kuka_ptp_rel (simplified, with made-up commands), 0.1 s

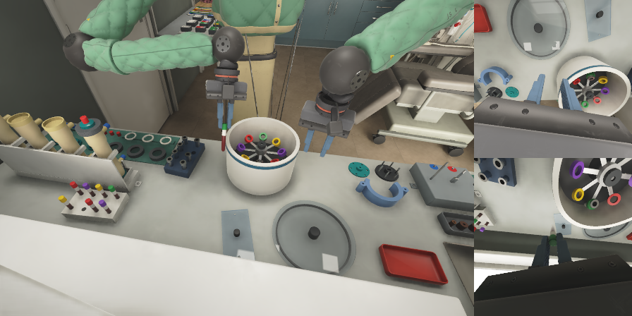R joints 41 48 -63 131 -146 98 -117, 615 -185 1032, 40 -10 -91, -5 99 -13, 15. L joints 98 27 -120 102 91 -62 -138, 746 46 1035, 0 0 -100, -51 -86 0, 32. Torso joints 882. Base. Camera 1141 -199 1429, -69 7 -72, 9 100 1

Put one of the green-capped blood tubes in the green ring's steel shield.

R: PTP_REL {A1 2.35, A2 -1.94, A3 -4.01, A4 -0.28, A5 -1.13, A6 0.62, A7 2.15}
R: GRIP(0.1)
